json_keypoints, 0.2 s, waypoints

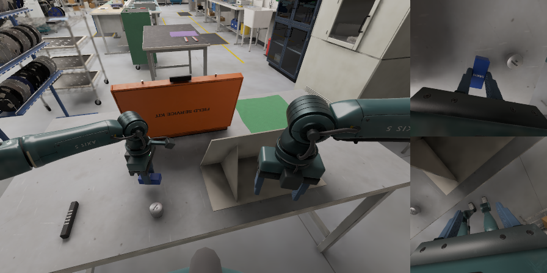R 364 -165 183, 3 -1 -100, -18 -98 0, 75. L 497 184 68, 2 0 -100, -100 4 -2, 29. Base. Head 0 40. Camera 114 0 561, 77 0 -64, 0 -100 0
{"right": {"points": [360.5, -164.4, 303.0, 372.5, -118.5, 183.0, 355.7, -212.2, 183.2]}, "left": {"points": [495.2, 184.6, 188.4, 472.5, 185.2, 68.0, 521.6, 183.5, 68.8]}, "base": [0.0, 0.0, 0.000], "head": [0.002, 0.699]}

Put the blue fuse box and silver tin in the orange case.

{"right": {"points": [361.8, -112.3, 294.8, 372.2, -64.0, 175.6, 366.9, -159.1, 174.6]}, "left": {"points": [493.1, 206.2, 205.4, 472.3, 198.7, 85.3, 515.9, 212.1, 85.6]}, "base": [-0.1, -0.1, -0.001], "head": [0.000, 0.699]}
